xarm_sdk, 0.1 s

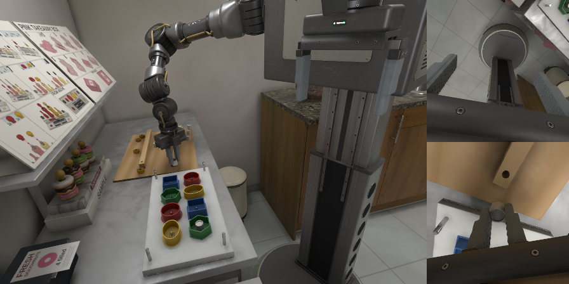R 355 -435 61, 0 0 -100, -100 -9 0, 20. L 322 138 396, 0 0 -100, 0 -100 0, 110. Base. Camera 681 302 506, -52 -73 -44, -79 61 -8
right.set_servo_cartesian([354.8, -435.3, 60.7, -179.8, -0.1, -84.7])
right.set_gripper_position(153)
left.set_servo_cartesian([321.7, 137.6, 395.8, -179.9, 0.1, 0.0])
left.set_gripper_position(850)
base.move(0.0, 0.0, 0.0)

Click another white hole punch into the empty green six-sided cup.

right.set_servo_cartesian([363.0, -423.3, 92.6, -179.8, -0.1, -84.7])
right.set_gripper_position(0)
left.set_servo_cartesian([321.4, 137.7, 395.9, -180.0, 0.0, 0.0])
base.move(-0.1, 0.0, 0.0)
